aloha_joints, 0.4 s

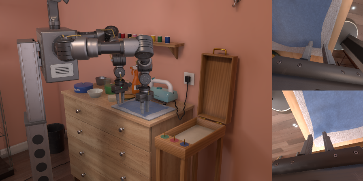R joints 93 22 -125 97 -56 -1 54, 512 -206 905, -1 0 -100, 94 33 0, 29. L joints 95 -4 -127 100 -52 -1 -58, 433 21 906, 0 0 -100, -94 -33 0, 29. Torso joints 837. Base. Camera -139 -1675 1519, 36 89 -29, 92 -38 -2
[1.657, -0.078, -2.221, 1.746, -0.907, -0.024, -1.015, 0.26, 1.623, 0.390, -2.189, 1.687, -0.972, -0.013, 0.942, 0.26, 0.837, 0.000, 0.000, 0.000]

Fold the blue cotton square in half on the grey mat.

[1.584, -0.067, -2.204, 1.692, -0.937, -0.059, -1.066, 0.26, 1.547, 0.399, -2.139, 1.638, -0.994, -0.056, 0.893, 0.26, 0.837, 0.000, 0.000, 0.000]
